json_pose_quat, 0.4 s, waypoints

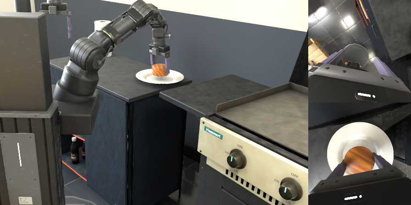R 597 -515 61, 10 -9 -99, -70 -71 0, 91. L 391 -7 282, 0 0 -100, 0 -100 0, 110. Camera -1221 -391 618, 92 -5 -38, -4 -100 4
{"right": {"position": [0.597, -0.515, 0.061], "rotation": [0.025, 0.922, -0.380, 0.063], "gripper": 0.091}, "left": {"position": [0.391, -0.007, 0.282], "rotation": [0.000, -1.000, 0.000, 0.001], "gripper": 0.110}}

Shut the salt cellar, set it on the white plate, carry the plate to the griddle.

{"right": {"position": [0.598, -0.513, 0.057], "gripper": 0.081}, "left": {"position": [0.391, -0.007, 0.281], "rotation": [0.000, -1.000, 0.000, 0.000]}}
